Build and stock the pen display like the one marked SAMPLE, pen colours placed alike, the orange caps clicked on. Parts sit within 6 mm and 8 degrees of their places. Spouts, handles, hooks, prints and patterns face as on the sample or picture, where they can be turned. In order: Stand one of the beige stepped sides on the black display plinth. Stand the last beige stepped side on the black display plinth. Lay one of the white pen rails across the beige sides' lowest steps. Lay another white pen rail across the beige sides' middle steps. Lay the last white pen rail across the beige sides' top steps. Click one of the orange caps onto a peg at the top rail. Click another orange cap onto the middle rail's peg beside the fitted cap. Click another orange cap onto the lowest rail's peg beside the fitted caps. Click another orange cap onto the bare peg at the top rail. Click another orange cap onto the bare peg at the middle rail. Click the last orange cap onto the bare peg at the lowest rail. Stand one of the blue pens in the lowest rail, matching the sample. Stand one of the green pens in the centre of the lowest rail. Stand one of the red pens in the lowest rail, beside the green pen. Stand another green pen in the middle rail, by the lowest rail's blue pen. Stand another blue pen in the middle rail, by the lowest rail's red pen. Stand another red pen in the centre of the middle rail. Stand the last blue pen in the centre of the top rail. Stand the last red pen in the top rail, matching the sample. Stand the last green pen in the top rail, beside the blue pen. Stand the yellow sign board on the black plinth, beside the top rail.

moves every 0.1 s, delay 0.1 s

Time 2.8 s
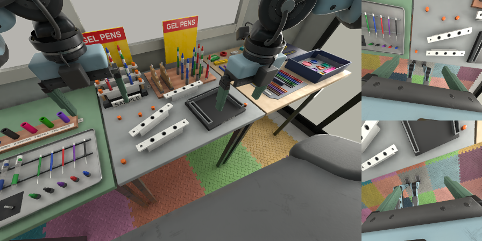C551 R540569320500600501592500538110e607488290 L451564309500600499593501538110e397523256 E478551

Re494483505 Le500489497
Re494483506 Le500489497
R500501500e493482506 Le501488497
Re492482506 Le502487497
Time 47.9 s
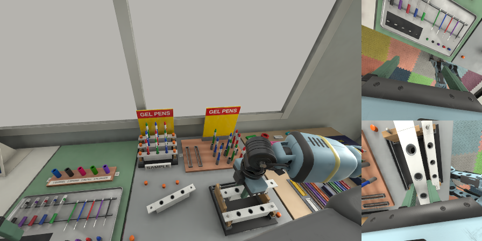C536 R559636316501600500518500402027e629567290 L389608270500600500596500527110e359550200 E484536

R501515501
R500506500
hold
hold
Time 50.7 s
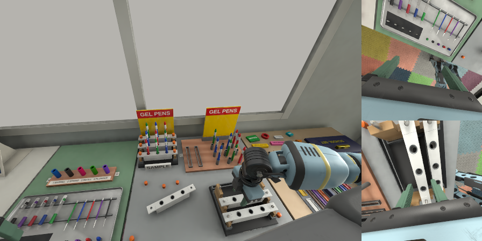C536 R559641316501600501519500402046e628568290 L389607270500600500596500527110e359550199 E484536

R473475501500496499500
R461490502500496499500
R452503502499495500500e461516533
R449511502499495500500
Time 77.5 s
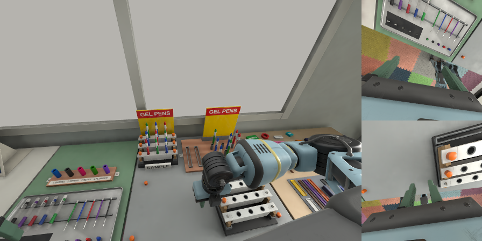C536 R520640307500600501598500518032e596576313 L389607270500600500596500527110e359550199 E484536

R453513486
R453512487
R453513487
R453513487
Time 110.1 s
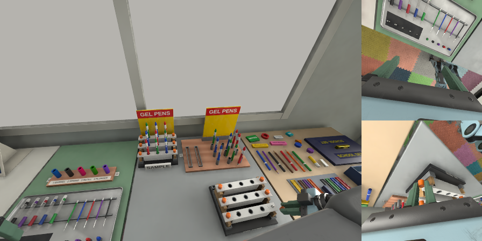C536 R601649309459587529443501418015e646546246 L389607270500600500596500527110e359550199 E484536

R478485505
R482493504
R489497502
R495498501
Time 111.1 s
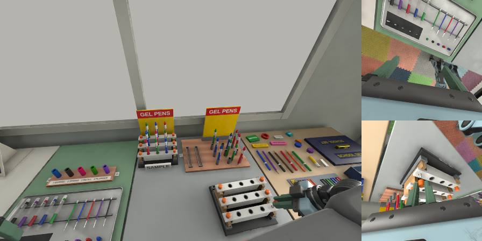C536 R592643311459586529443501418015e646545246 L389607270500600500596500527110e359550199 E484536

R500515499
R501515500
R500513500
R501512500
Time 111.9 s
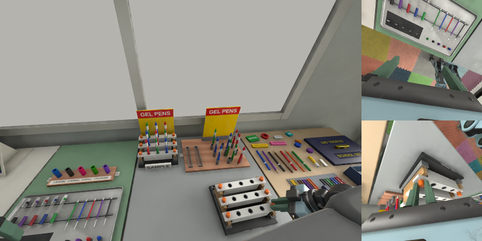C536 R592648311459586530443502418015e646546251 L389608270500600500596500527110e359550200 E484536

R500506500
R500501500
R500500500
hold
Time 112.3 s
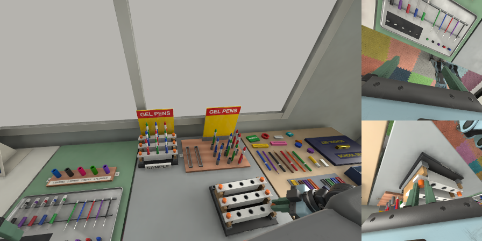C536 R592648310460587528443501418015e646546249 L389607270500600500596500527110e359550199 E484536

hold
hold
R500499500
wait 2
R500499500500500500510
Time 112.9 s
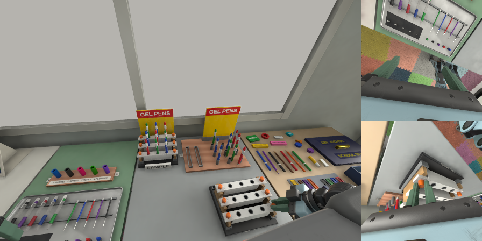C536 R592648311460587528443501418015e646546250 L389607270500600500596500527110e359550199 E484536

R500499500500500500509
hold
hold
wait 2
R500494500
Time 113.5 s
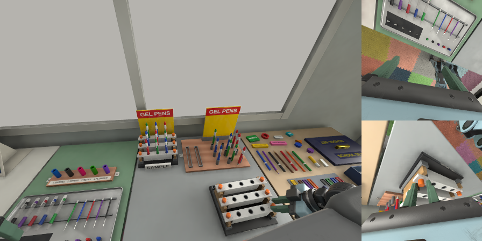C536 R592648311460587529443501417024e646546250 L389607270500600500596500527110e359550199 E484536

R500487499
R501480499497500497500
R502474499494500492500
R502471498493500489500e500497491
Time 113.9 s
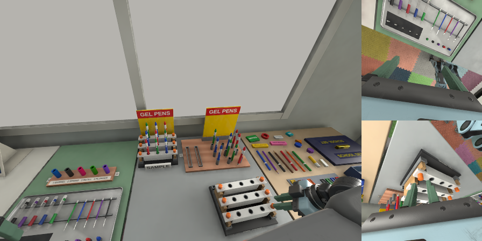C536 R592639310465590525443501418024e646543246 L389607270500600500596500527110e359550199 E484536

R503471498491500487500
R504470498490500487500
R504471497490499487500
R504472498491499487500
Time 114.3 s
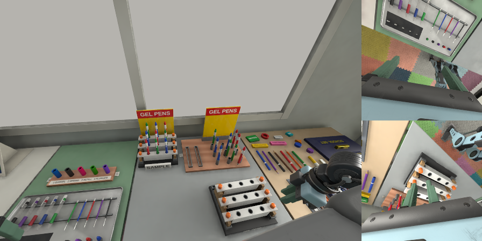C536 R594625310483598512444500417024e646543246 L389608270500600500596500527110e359550200 E484536

R504473498491500487500
R503480498493500491500
R502489499496500495500
R501495499498500497500
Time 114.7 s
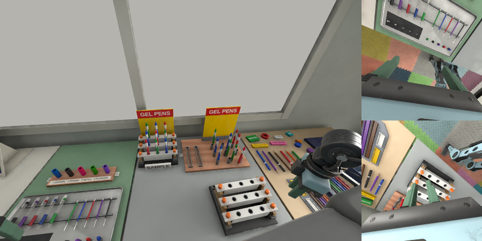C536 R595616309497600502443500418024e646544251 L389608270500600500596500527110e359550200 E484536

hold
hold
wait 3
B499498501
B497493503
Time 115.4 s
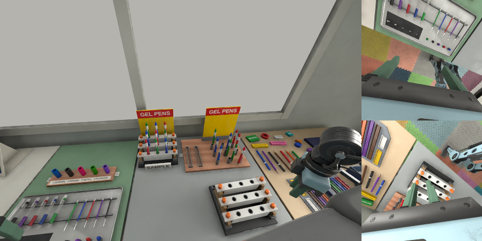C536 R595616309498600501444500417024e646544251 L389608270500600500596500527110e359550200 E484536

B495488505
R502501500 B494484506
B492480508
B490476509
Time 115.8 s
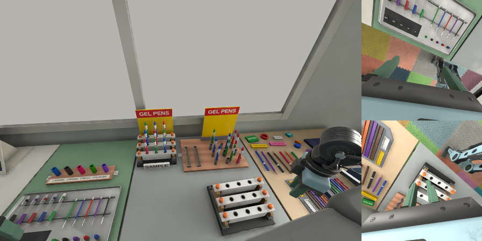C536 R595616309498600501444500417024e646544252 L389608271500600500596500527110e359550200 E484536

B489472511
B488469512
B487467513
B486466514
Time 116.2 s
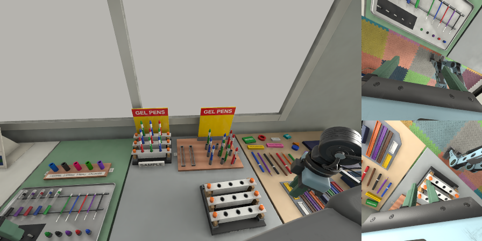C536 R595616309498600501444500417024e648544252 L389608270500600500596500527110e361550199 E484536

B486464515
B486463515
B486464514
B486464514
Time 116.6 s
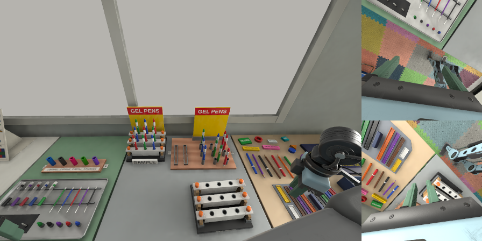C536 R595616309498600501444500417024e647544252 L389608270500600500596500527110e361550199 E484536

B486465514
B487467514
B488469512
B489472511
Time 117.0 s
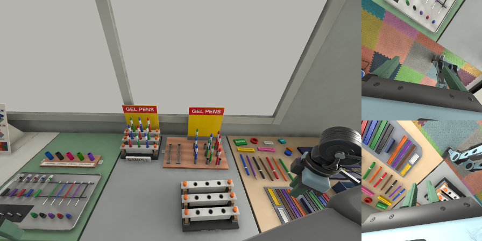C536 R595616309498600501444500417024e647544252 L389608270500600500596500527110e360550199 E484536

B490476510
B492480508
B494484506
B495488505
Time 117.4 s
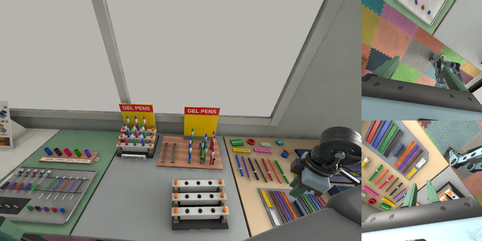C536 R595616309498600501444500417024e645544252 L389608270500600500596500527110e358550200 E484536

B497492503
hold
hold
hold
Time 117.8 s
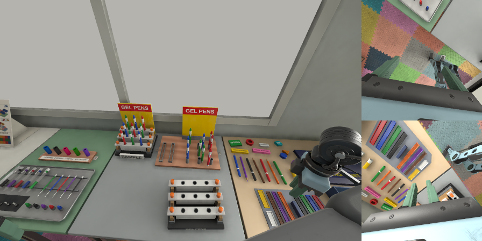C536 R595616309498600501444500417024e645544252 L389608270500600500596500527110e358550200 E484536

hold
hold
hold
hold
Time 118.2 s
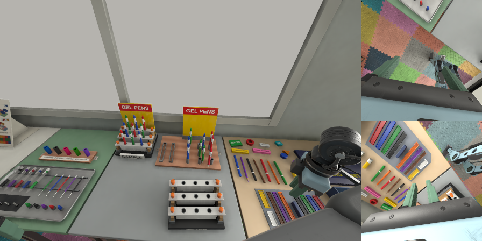C536 R595616309498600501444500417024e645544252 L389608270500600500596500527110e359550200 E484536

hold
R494500504500499500500
R488500509500497500500
R483499514500491500500
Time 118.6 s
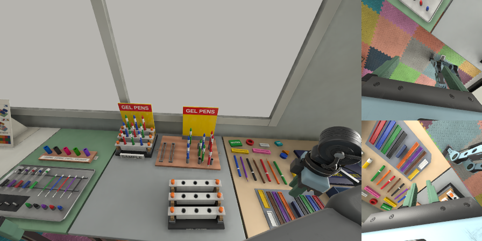C536 R593616310498600501445500417024e645545255 L389608271500600500596500527110e359550200 E484536

R479499517500485500500
R477499518500483499500
R477499518500482499500
R477499518500482500500
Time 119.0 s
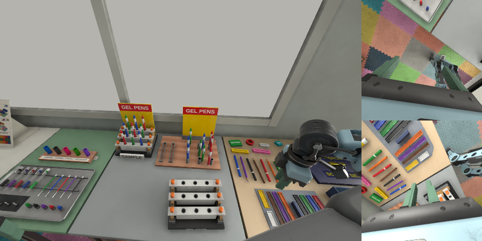C536 R584616317499600501464500407024e642551269 L389608270500600500596500527110e359550200 E484536

R477499518500482500500
R477499518500482500500
R477499518500482500500
R476499518501482500500
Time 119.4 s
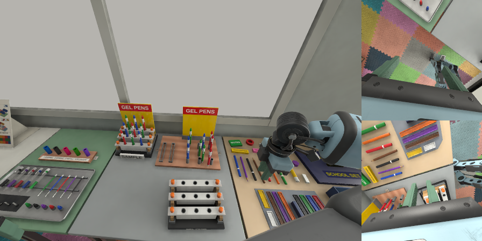C536 R573615325498600500492500400024e636556282 L389608270500600500596500527110e359550200 E484536

R476499518501482500500
R477499518500482500500
R477500518500482499500
R477500518500482499500e480503524
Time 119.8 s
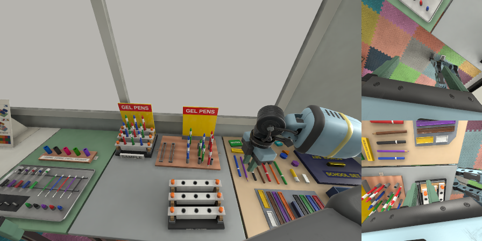C536 R563615333499600500520500402024e627560294 L389608270500600500596500527110e359550200 E484536

R477499518500482500500
R477498518501482500500
R477500517500482500500
R477499518500483500500
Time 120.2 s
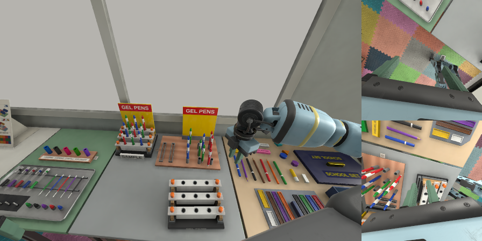C536 R552615341500600500546500411024e617562304 L389608271500600500596500527110e359550200 E484536

R477499518501483500500
R477499518501482500500
R477499518500482500500
R477499518500482499500
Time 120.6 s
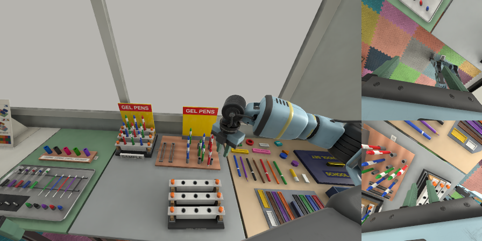C536 R542614349500600500568500427024e607563311 L389608271500600500596500527110e359550200 E484536

R477499518500482499500
R476499518500482500500
R476499518501482500500
R477499518501482500500
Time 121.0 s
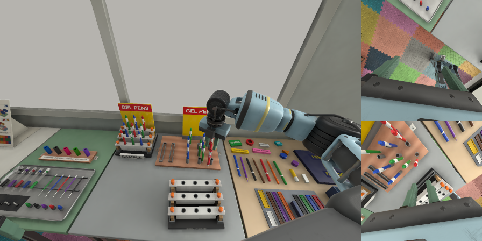C536 R531614357501600499586499449024e595563317 L389608271500600500596500527110e359550200 E484536

R477499519500482500500
R477499519500482500500
R477499518501482500500
R477499518501482500500
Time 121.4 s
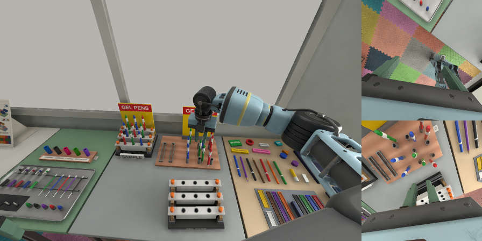C536 R521614365501600499597499475024e582562322 L389608271500600500596500527110e359550200 E484536

R478499517500483500500
R483500513500488499500
R489500508501494499500
R495499504501498500500
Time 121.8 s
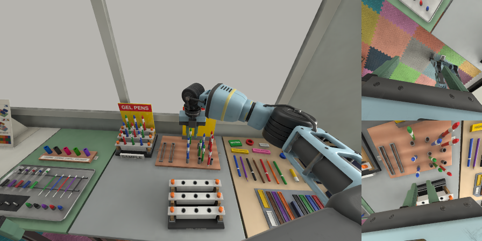C536 R512613372502600500600498496024e571561324 L389608271500600500596500527110e359550200 E484536

hold
R500500500
hold
hold
R500507500
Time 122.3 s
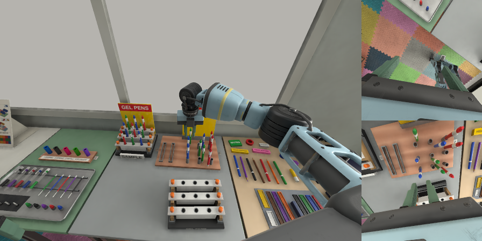C536 R511613372502600500600498497024e571561324 L389608271500600500596500527110e359550200 E484536

R500515500
R500521499
R500522499
R500517500
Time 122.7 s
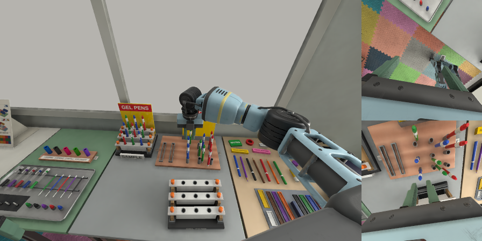C536 R512620372502600500600498497024e570564323 L389608271500600500596500527110e359550200 E484536

R500511500500500501500
hold
R501501500
hold
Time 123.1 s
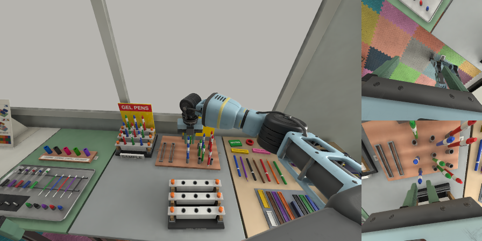C536 R512624372501600500600499497024e571566323 L389608271500600500596500527110e359550200 E484536

hold
hold
R497508501500502500500
R496516501500503500500
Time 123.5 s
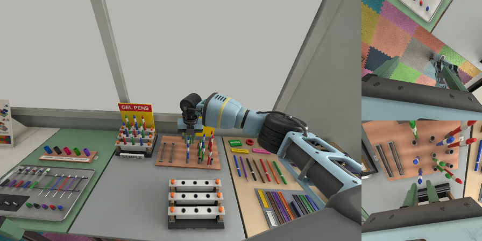C536 R512624372501600500600499496024e571566323 L389608271500600500596500527110e359550200 E484536

R497522500500503499500
R499523500500502500500
R499519500
R500513500
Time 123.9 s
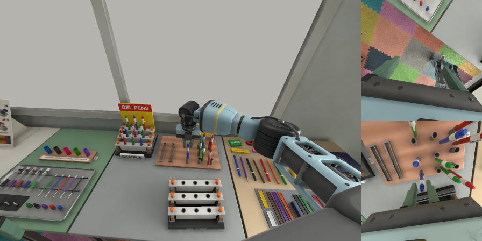C536 R511635372501600500600499493024e568571322 L389608271500600500596500527110e359550200 E484536

R500506500
hold
hold
R500500500500500500484
hold
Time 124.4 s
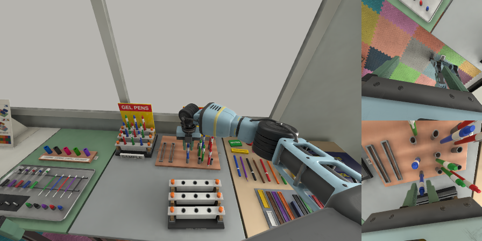C536 R510636372501600500600499493024e567571322 L389608271500600500596500527110e359550200 E484536

hold
hold
hold
hold
R500493500
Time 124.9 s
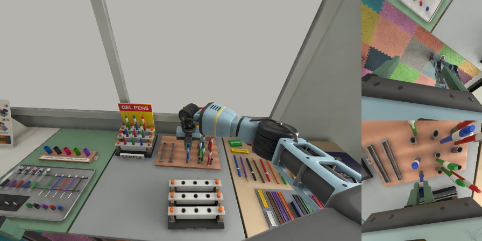C536 R510636372501600500600499493011e567571322 L389608271500600500596500527110e359550200 E484536

R500484500
R500470500
R501461497
R503458489
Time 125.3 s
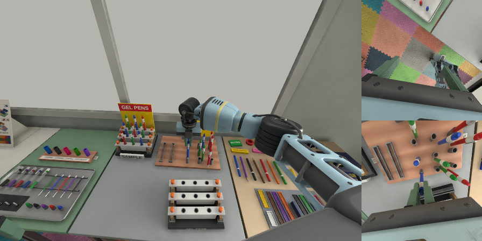C536 R511624372501600500600499493011e570566323 L389608271500600500596500527110e359550200 E484536

R506463478500499499500
R510474464
R513485454499498500500
R515493449
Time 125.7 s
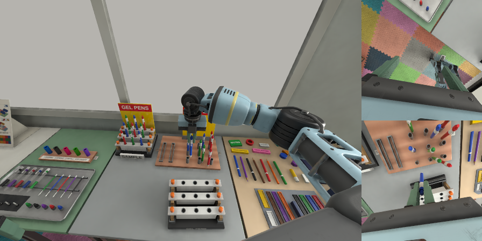C536 R515612358501600501600499495011e582562322 L389608271500600500596500527110e359550200 E484536

R515496448499498500500
R515498447
R514498447499498500500
R514498448
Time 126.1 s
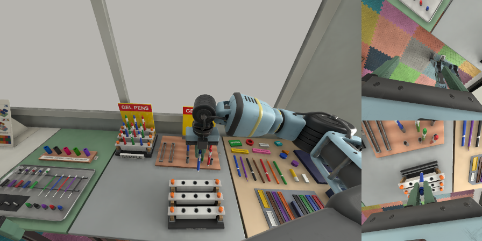C536 R521610335501600501600499497011e595562317 L389608271500600500596500527110e359550200 E484536

R514498448499499500500e520498492
R514503449499498500500e517499492
R513509452
R509518464499499500500
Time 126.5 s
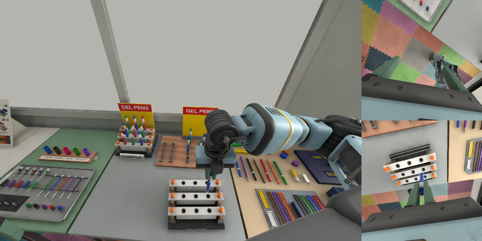C536 R527611312501600501600499500011e604562313 L389607270500600500596500527110e359550200 E484536

R506527477499498500500
R503523489
R501514496
R500507499
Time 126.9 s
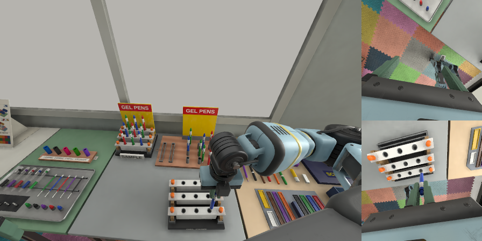C536 R529620306501600501600499501011e605567311 L389608270500600500596500527110e359550199 E484536

hold
hold
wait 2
R498505502500501500500
R497511504
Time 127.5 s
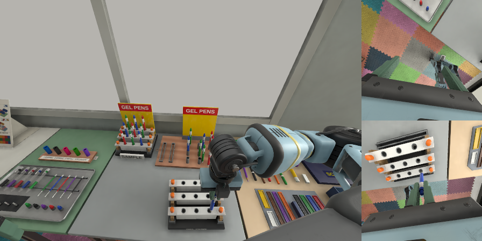C536 R529621306501600501600499501011e605568311 L389608270500600500596500527110e359550200 E484536

R498514503500501500500
R499515501
R500516500
R500515500
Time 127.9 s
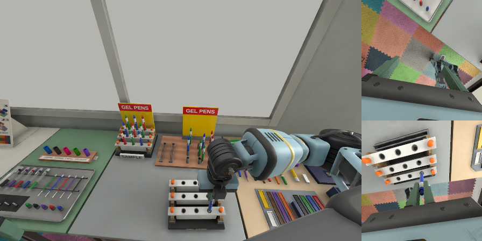C536 R528627307501600501600499500011e605570311 L389608270500600500596500527110e359550200 E484536

R500512500
R500510500
R500506499
hold
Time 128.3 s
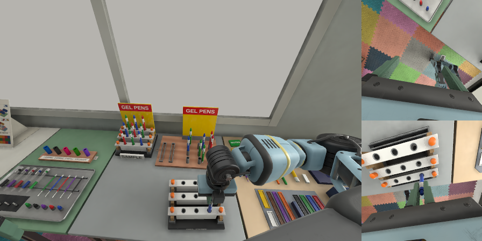C536 R528633307502600501600498500011e605573310 L389608270500600500596500527110e359550200 E484536

hold
hold
R500500500500500500511
hold
hold
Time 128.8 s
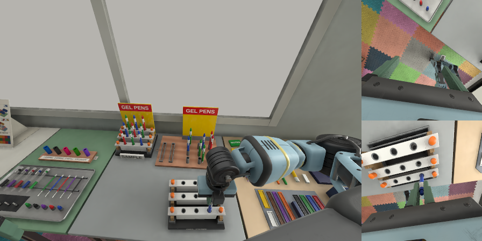C536 R528633307502600501600498500022e605573310 L389608270500600500596500527110e359550200 E484536

hold
hold
hold
R500493501
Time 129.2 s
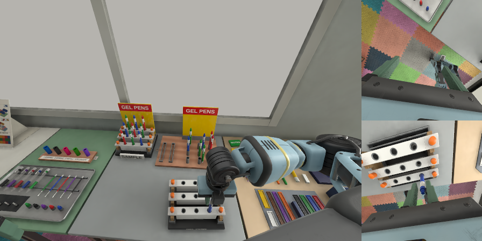C536 R528633307502600501600498500022e605573310 L389608270500600500596500527110e359550200 E484536

R500486502500500500503
R500483509
R500483519501499500500
R500487534502498500500
